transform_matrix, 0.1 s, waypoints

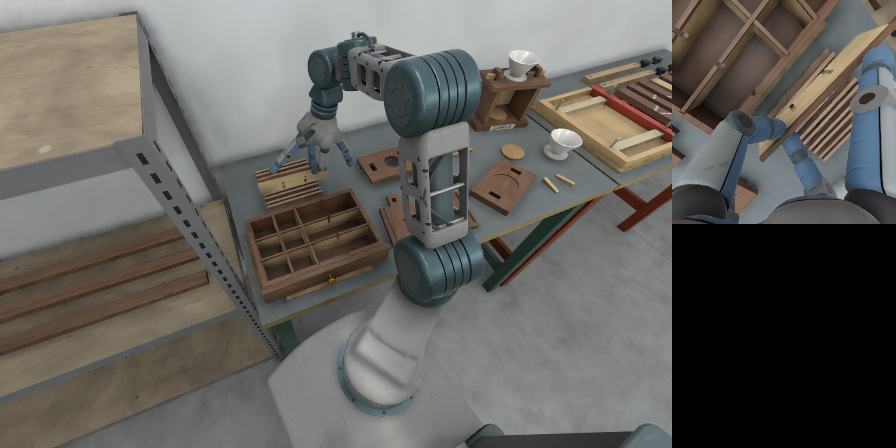R 545 -120 991, 5 19 -98, 98 -19 1, 0, tips 0 -9 156, 109 0 151, 0 8 156, -106 0 152. Base. Head -30 54. Camera 3 126 1548, 51 -29 -81, -50 -86 0
matrix: 0.180 0.982 0.048 0.545 0.965 -0.186 0.186 -0.120 0.192 0.013 -0.981 0.991; gripper: 0.000; thumb: 0.000 -0.009 0.156; index: 0.109 0.000 0.151; middle: 0.000 0.008 0.156; ring: -0.106 0.000 0.152
base: 0.000 0.000 0.000
head: -0.526 0.944

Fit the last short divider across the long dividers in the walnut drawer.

matrix: 0.246 0.967 0.059 0.536 0.950 -0.253 0.184 -0.119 0.193 0.011 -0.981 1.000; thumb: 0.000 0.018 0.135; index: 0.109 0.000 0.150; middle: 0.000 -0.032 0.120; ring: -0.108 0.000 0.151
base: 0.000 0.000 0.001
